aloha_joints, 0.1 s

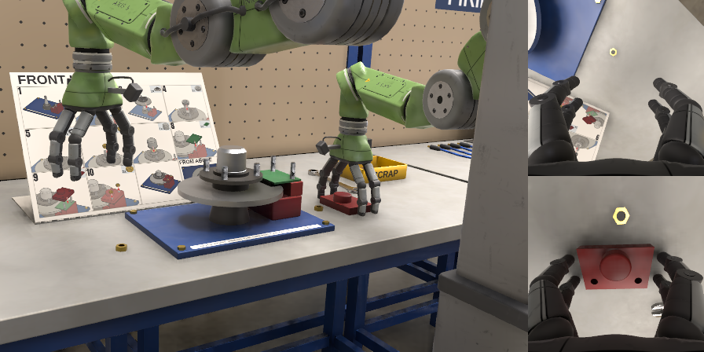R joints 8 7 21 67 140 117 132, 518 -263 16, 0 0 -100, 100 0 0, 118, tips 18 -67 147, 18 67 147, -18 67 146, -18 -66 146. L joints 12 -9 75 36 45 -127 -27, 522 290 143, 0 0 -100, -50 86 0, 105, tips 19 61 147, 18 -60 147, -18 -61 147, -18 61 147. Torso joints 845. Base. Camera -407 579 364, 81 -54 -24, -55 -84 5
[0.205, -0.152, 1.302, 0.623, 0.781, -2.212, -0.464, 0.83, 0.019, 0.061, 0.147, 0.018, -0.060, 0.147, -0.018, -0.061, 0.147, -0.018, 0.061, 0.147, 0.148, 0.125, 0.368, 1.177, 2.450, 2.049, 2.307, 0.93, 0.018, -0.067, 0.147, 0.018, 0.067, 0.147, -0.018, 0.067, 0.146, -0.018, -0.066, 0.146, 0.845, 0.000, 0.000, 0.000]

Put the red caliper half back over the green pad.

[0.205, -0.152, 1.302, 0.623, 0.781, -2.212, -0.464, 0.84, 0.019, 0.061, 0.147, 0.018, -0.060, 0.147, -0.018, -0.062, 0.147, -0.018, 0.061, 0.147, 0.148, 0.125, 0.368, 1.177, 2.450, 2.049, 2.307, 0.80, 0.018, -0.056, 0.147, 0.018, 0.058, 0.147, -0.018, 0.055, 0.146, -0.018, -0.055, 0.146, 0.845, 0.000, 0.000, -0.001]
